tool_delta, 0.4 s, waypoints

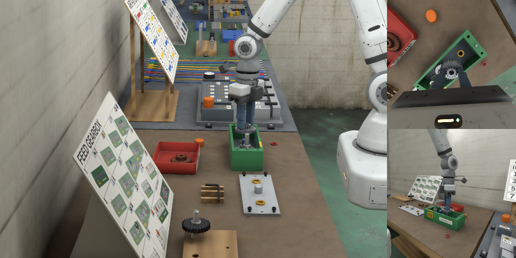R 154 580 1743, 0 100 0, 65 0 76, 30. Base. Camera 672, 0 33 95, 100 -1 0

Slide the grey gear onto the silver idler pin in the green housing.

R500500504500500502470 B500500500
